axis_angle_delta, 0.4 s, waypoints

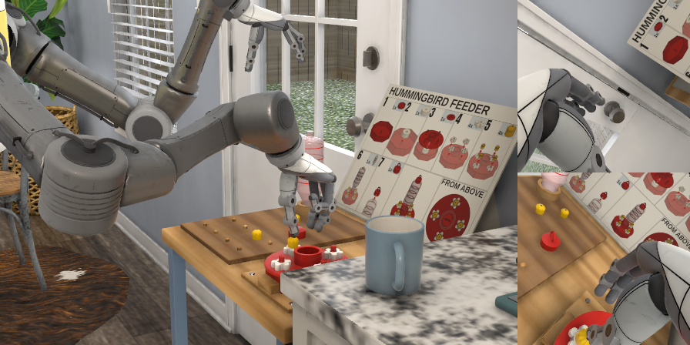R 628 -290 85, -2 0 -100, 86 50 -2, 36, tips 14 25 134, 26 77 135, 7 77 135, -11 43 71. L 699 212 311, 18 26 -95, -98 3 -18, 104, tips 9 10 133, 25 -112 135, 6 -113 135, -11 -113 131. Base. Camera 280 -1519 508, 21 95 -25, 98 -22 -1

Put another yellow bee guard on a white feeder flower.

right position: 2.1 4.7 2.0; rotation: 0.45 -0.86 0.23 0.6; gripper: 3.6; thumb: 0.0 -0.1 0.0; index: 0.0 -0.1 0.0; middle: 0.0 0.0 0.0; ring: 0.0 0.0 0.0
left position: -0.1 0.0 0.1; rotation: -0.94 0.33 0.01 0.4
base: 0.0 0.0 0.1
